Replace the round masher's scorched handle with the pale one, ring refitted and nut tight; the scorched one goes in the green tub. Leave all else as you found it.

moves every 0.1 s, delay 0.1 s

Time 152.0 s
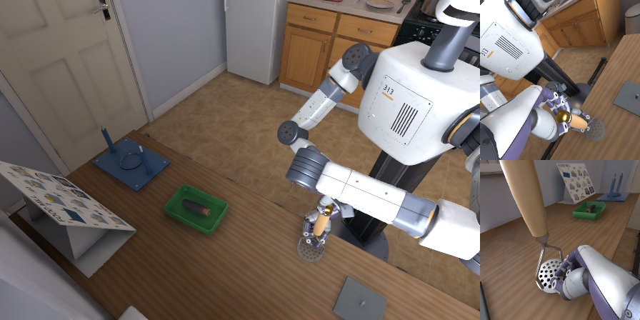C547 R560711355486573433402500520000t520535623i517554622m507543573r490541564l479539558e553679454 L557652351500600501406500465017t516470624i525438625m506439625r490457556l478458551e598599304

L500501498499528500500e488476516
L500501498499523500500t496473489i497513495e493477513
L499501497499519500500e494480512
L499501497500516500500e496484510
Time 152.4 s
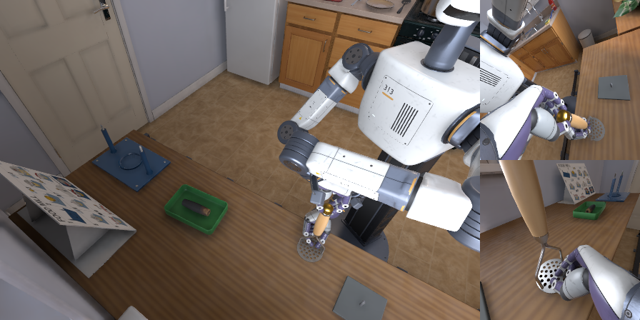C547 R560711355486573433402500520000t520534623i517554622m507543573r490541564l479539558e553679454 L557652352500600500400500503017t518470624i525437625m505440624r490457556l478458551e594590310

L499501497500512500500
L498501497500507500500
Lt493474490i497515495m501510496
hold
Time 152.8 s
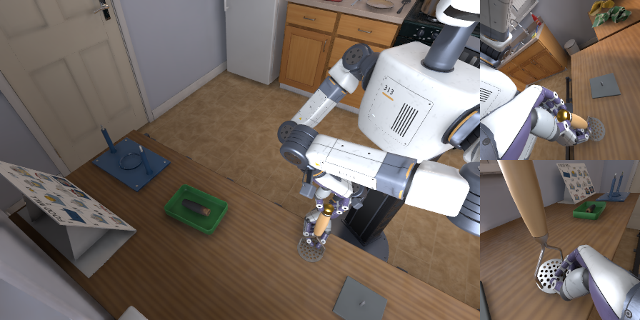C547 R560711355486573433402500520000t521534623i517553622m507543573r490541564l479539558e553679454 L557652351500600501402500517016t519469624i524436625m505440625r490457556l478458551e594588311

L498502498499500501500
hold
hold
L498501498500500500500t492474489
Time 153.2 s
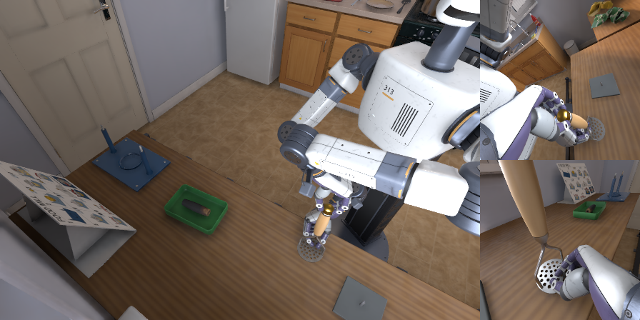C547 R560712355486573433402500520000t521534623i517553622m507543573r490541564l479539558e553679454 L557652352500600500402500517017t518470624i524436625m506440625r490457556l478458551e593588311

hold
hold
hold
Lt495480493i498512496m500508497
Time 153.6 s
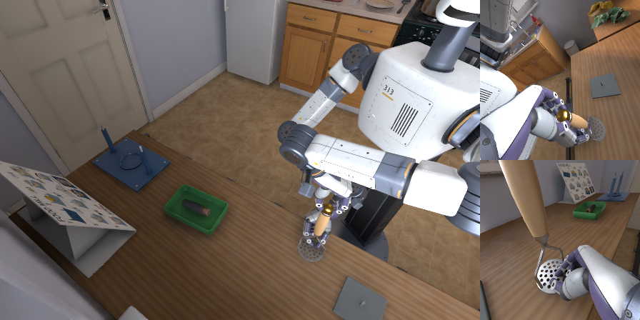C547 R560712355486573433402500520000t521533623i517553622m507543573r490541564l479539558e553679454 L557652352501600500402501517017t517470624i524436625m506439625r490457556l478458551e593588311

Rt495495501i498512504r500500501l500500501 Lt498493498i499504499m500503499
Rt494494501i497513504m500500501 Lt501501500i500499500m500499500
Rt494493501i497514503r500500502l500500501 Lt501503500i500497500m500497500
R498510501t494492502i498516504m500500501 Lt500504500i500495500m500495500
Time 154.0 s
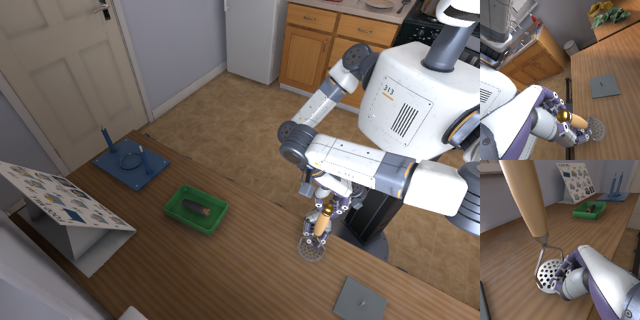C547 R560712355486573433402500520001t521533623i517553622m507543573r490541565l478539559e553679454 L557652352501600500402500518020t518472624i524435625m505438625r490457556l478458551e593588311

Rt493491501i497518504 Lt498511500i500488500m501485500r500502504l500502504
Rt492490502i497520505 Lt498509500i500492500m501484500r500501504l500501503
Rt490489501i496521504 Lm501491500r500502507l501502505
Rt490489501i496523504 Lm500499500r500500504l501500503
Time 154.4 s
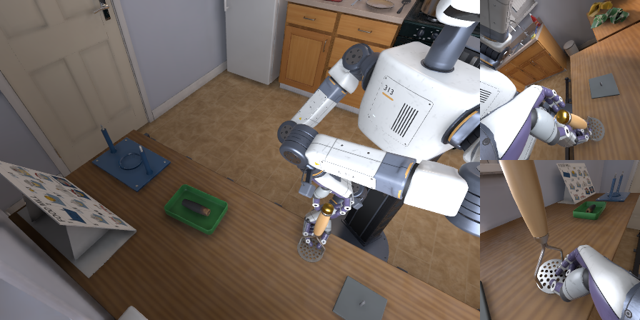C547 R560711355486573433402500520005t520530624i517558623m507543574r490541566l478539559e553679454 L557652351500600500402500517043t516481624i524425625m506423625r490458559l478459554e593588311

Rt490490501i496523504 Lt499500500r500500503l500500503
R498510502t490491501i496522503 L499499499m500502500r500500502l500500502
R498501503t490491501i496521503 L499490498r500500502
R498491506t490493500i496519501 L498480497l501500501
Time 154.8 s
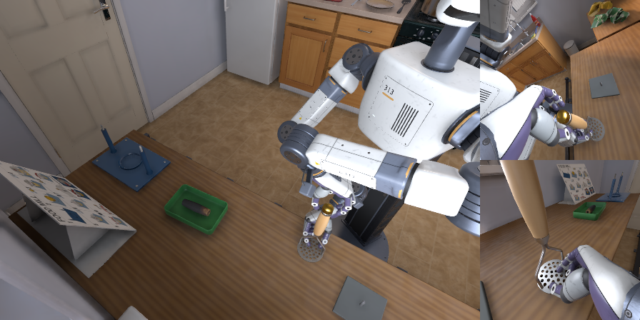C547 R560711355486573433402500520017t516524625i516570626m507543574r490541566l478539559e553679455 L557651351500600500402500517042t515482624i524425625m506424625r490459564l478460558e594587311

R501484513i497510500 L500475496500500501500r500500501l501500501e507485500
R503480520t500503500i501510499 L504474495r500501501e510478501
R505479525t506513499i502505500m500500499r500500498l501500499 L511476488l500501501e517476497
R506477528t508518497i503495500m500500497r500500497l501500497 L517479479e523482490
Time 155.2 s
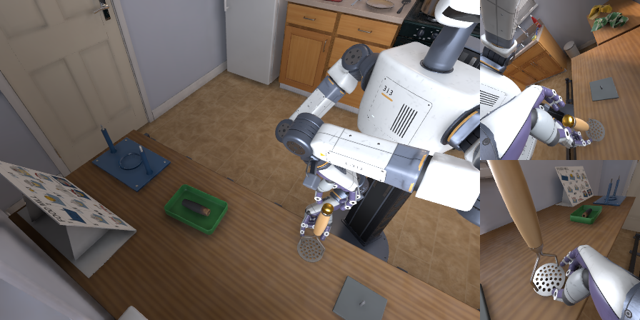C547 R561704362486574434402500520030t509521625i513588626m507543574r490541566l478539559e550678459 L558641349499600500402499517042t515482624i524425625m506425625r490459566l479460559e599579311

R507475533t504502500i501495499m500500501r500499500l500500501e492496517 L522483472e529490483
R508473536t502495501i501495499r500500501e498501522 L524485469e531493482
R508471539i500493499l500500502e511510528 L525485468e534487486
R508472537i500489500e520515529 L524485471e533483491
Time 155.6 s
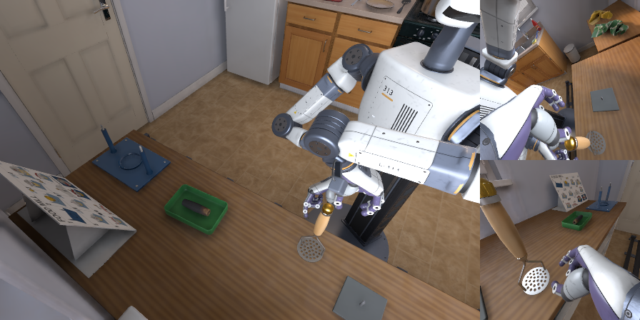C547 R564692376487574434402500520021t515527624i515583626m507543574r490540566l478539560e550679469 L567633337499600500402499517042t515482624i524425625m506425625r490460566l478461559e613574303

R505483524i500488500e516511518 L515490484e520488496
R501494508t500503500i500498500m500500499e507504507 L504497494
Rt501508498i501494499m500500498r500500499l500500498
Rt500502499i500496499m499500500r499500500l500499500 L498502499
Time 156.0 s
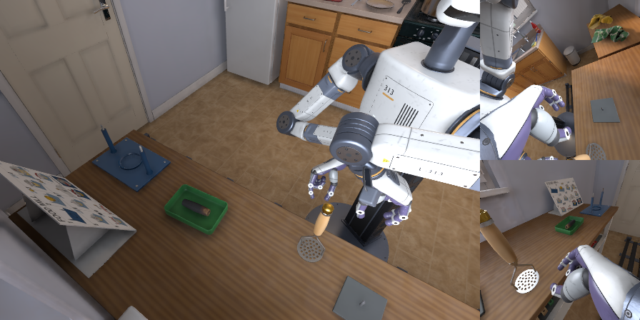C547 R566686385486574434402500520016t515527624i515572626m507543574r490540566l479539560e554682474 L572629331499600500402499517042t515482624i524425625m506425625r490460566l478461559e618571302

Rt500504499i500491499m500500499r500500499l500500499
Rt499497501i499500500m500500501r500500501l500500501
Rt500503499i500496499m500500499r500500499l501500499 L501500501
R501501500t500495501i500502501m500500501r500500501l501500501 L501500501
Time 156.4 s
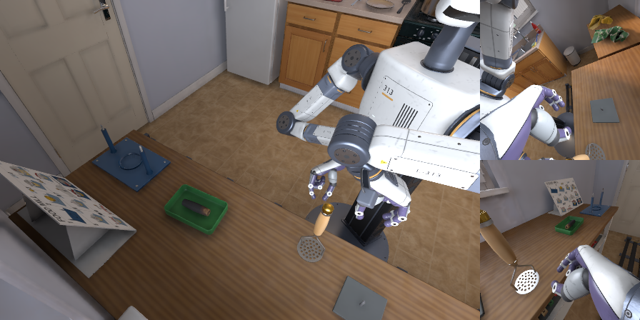C547 R566686385486574434402500520010t515530624i515567625m506543574r490540565l478539559e554682474 L572630331499600500402499517042t515482624i524425625m506425625r490460566l478461559e618571302

L501500501
R501500500l500500501
hold
hold
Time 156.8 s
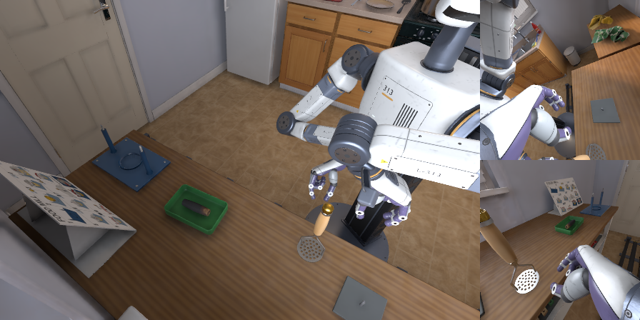C547 R566686385486574434402500520014t515526624i515568626m506543574r490540566l479539560e555682474 L572630331499600500402499517042t515482624i524425625m506425625r490460566l478461559e618571302

L500500500
hold
hold
hold
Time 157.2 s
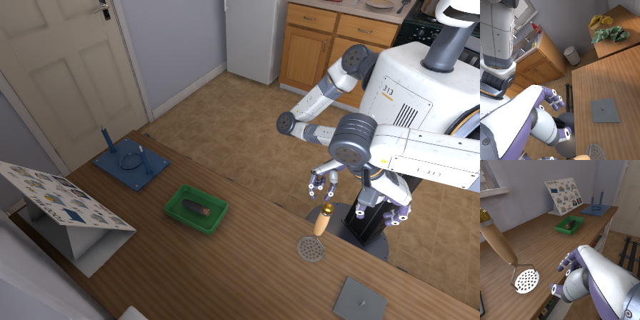C547 R566686385486574434402500520015t515526624i515568626m506543574r490540566l479539560e555682474 L572630331499600500402499517042t515482624i524425625m506425625r490460566l478461559e618571302

hold
hold
hold
hold
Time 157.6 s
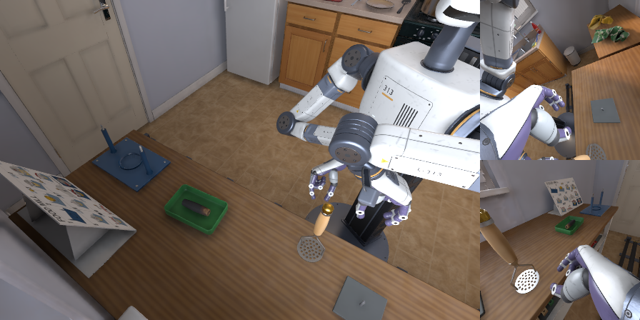C547 R566686385486574434402500520015t515526624i515568626m506543574r490540566l479539560e555682474 L573630331499600500402499517042t515482624i524425625m506425625r490460566l478461559e618571302

done
